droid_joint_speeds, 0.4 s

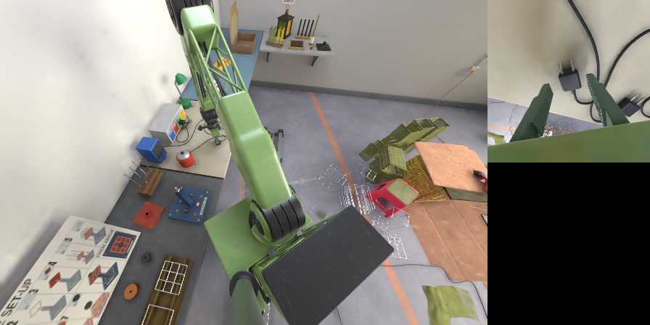R joints 4 56 122 -1 1 -86, 716 -46 45, 0 0 -100, 99 -12 0, 56. Torso joints 816. Base. Camera -2 160 922, 45 -27 -85, -51 -86 0

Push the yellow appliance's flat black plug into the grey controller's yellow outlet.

[0.03, 0.12, -0.04, -0.04, -0.06, 0.00, 0.46, 0.000, 0.000, 0.000, 0.000]
